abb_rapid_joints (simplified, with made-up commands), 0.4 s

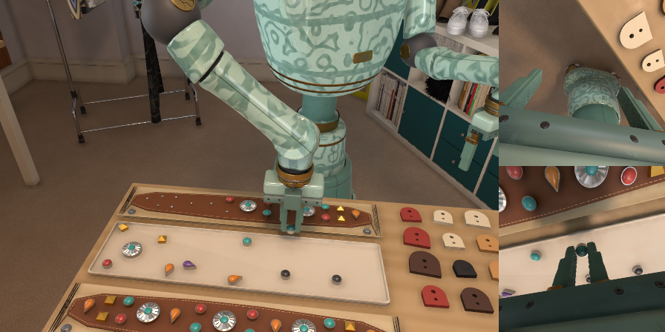R joints 66 55 -114 98 -134 57 -101, 345 -320 56, 1 0 -100, 59 81 0, 17. L joints 14 -4 -9 93 46 -131 57, 408 172 101, 0 0 -100, 0 -100 0, 110. Torso joints 447. Base. Camera 845 -683 628, -73 39 -57, 48 88 -1
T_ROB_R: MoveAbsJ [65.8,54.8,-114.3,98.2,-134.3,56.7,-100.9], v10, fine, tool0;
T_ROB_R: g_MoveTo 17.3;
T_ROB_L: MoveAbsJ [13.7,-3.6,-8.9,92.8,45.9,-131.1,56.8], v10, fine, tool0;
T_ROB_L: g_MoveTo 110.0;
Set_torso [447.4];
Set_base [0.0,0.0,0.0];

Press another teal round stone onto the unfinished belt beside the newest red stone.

T_ROB_R: MoveAbsJ [61.4,68.3,-116.9,109.6,-144.5,52.5,-96.1], v300, fine, tool0;
T_ROB_R: g_MoveTo 0.5;
T_ROB_L: MoveAbsJ [13.7,-3.6,-9.0,92.9,45.9,-131.2,56.8], v10, fine, tool0;
